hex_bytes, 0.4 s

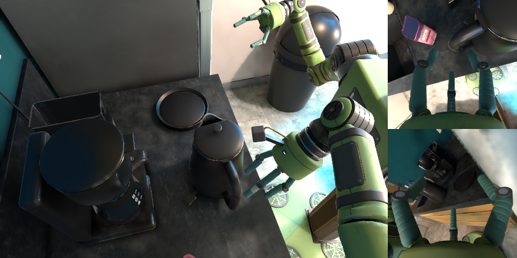R 157 563 797, -84 7 -54, -52 24 82, 102. L 120 560 235, -58 80 -19, -26 4 97, 65. Camera 748, -2 82 57, 100 3 0

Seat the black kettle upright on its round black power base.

800800800800800800000809801A588008008005B9
